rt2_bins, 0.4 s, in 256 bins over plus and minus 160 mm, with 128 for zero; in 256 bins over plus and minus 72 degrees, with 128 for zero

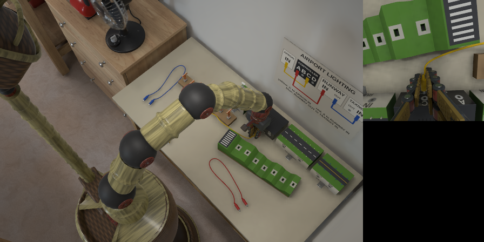R 660 -61 50, -1 -1 -100, -5 100 -1, 10. Base. Camera 59 -480 1571, 23 40 -89, 78 -62 -8

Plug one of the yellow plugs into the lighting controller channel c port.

0 129 128 124 128 128 128 255 128 128 128
